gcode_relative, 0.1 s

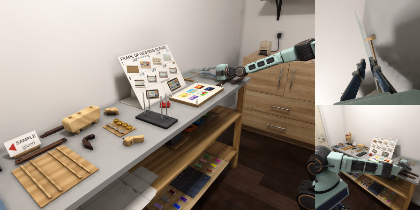R 901 -194 47, 99 1 -14, -14 0 -99, 16. Base. Camera 126 1099 477, 63 -65 -41, -74 -67 -6

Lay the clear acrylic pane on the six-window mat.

G91 G1 X0.0 Y0.0 Z0.0 A0.0 B0.0 C0.0 S16.1
